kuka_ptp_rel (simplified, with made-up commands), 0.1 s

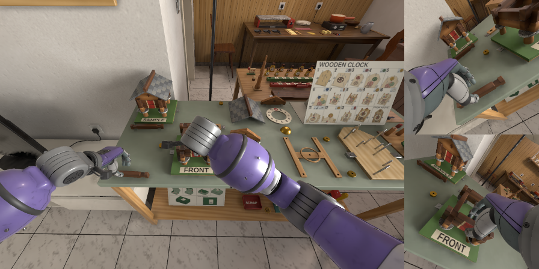R joints 58 13 -55 110 6 -98 57, 475 21 113, 2 2 -100, 100 0 2, 24, tips 15 28 124, 23 66 125, 6 66 125, -10 41 65. L joints 21 62 -21 121 33 -58 40, 426 291 57, 0 0 -100, -100 6 0, 28, tips 15 -25 124, 24 -68 125, 7 -68 125, -10 -41 66. Torso joints 466. Base. Head 0 48. Camera 148 0 553, 67 0 -74, 0 -100 0

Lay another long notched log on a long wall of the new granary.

R: GRIP(23.8)
L: PTP_REL {A1 -0.32, A2 -0.74, A3 -0.39, A4 -0.99, A5 -0.80, A6 0.86, A7 -0.31}
L: GRIP(28.1)
